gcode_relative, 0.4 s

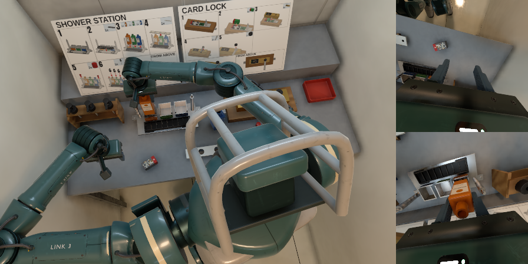R 534 86 150, 0 0 -100, 33 94 0, 44. L 353 277 203, 0 -1 -100, 32 95 -1, 58. Base. Camera 14 126 1089, 31 -16 -94, -46 -89 0

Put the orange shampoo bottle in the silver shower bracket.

T1 G91 G1 X-0.4 Y0.2 Z-11.6 A0.0 B0.0 C0.0 S30.0
